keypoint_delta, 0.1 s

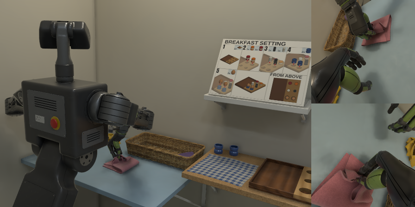R -195 666 1543, 24 95 -17, -80 30 52, 0, tips 15 38 125, 22 52 126, 4 53 126, -13 47 122, -28 49 110. L -367 614 1633, 0 100 0, -100 0 5, 45, tips 15 -17 124, 21 -77 125, 4 -77 125, -13 -77 122, -28 -79 109. Base. Camera 707, 1 23 97, 100 -2 0

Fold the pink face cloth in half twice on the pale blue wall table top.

R495509502502499502502499502t505539480i496477489m501489495r500501500l500500500 L500500500504500500495500500t500501500i500499500m500500500r500500500l500500500 B500500500
